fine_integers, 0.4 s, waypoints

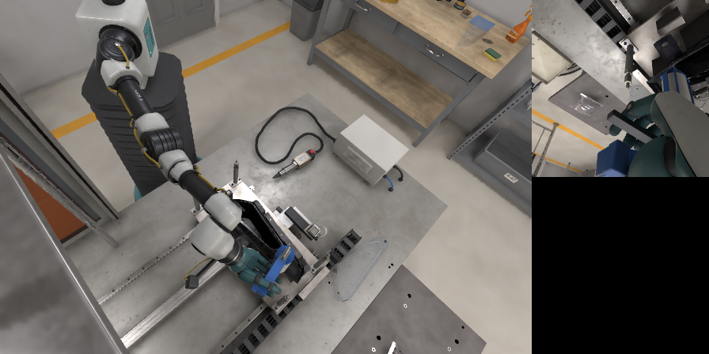R 500 -834 422, 83 -55 -9, 4 22 -97, 41, tips 9 12 126, 26 72 126, 5 64 119, -13 72 124, -26 84 109. Base. Camera 394 -947 1182, 11 50 -86, 99 -2 11
49993,-83359,42246,-7165,17409,-14221,4149,870,1167,12577,2581,7210,12560,535,6422,11934,-1260,7244,12365,-2609,8391,10881,0,0,0

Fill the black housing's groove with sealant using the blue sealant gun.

49887,-83240,42393,-7022,17478,-14063,3369,1043,2959,12502,2692,8706,12615,586,7068,11783,-1285,6477,12244,-2604,7669,10988,-1,7,3
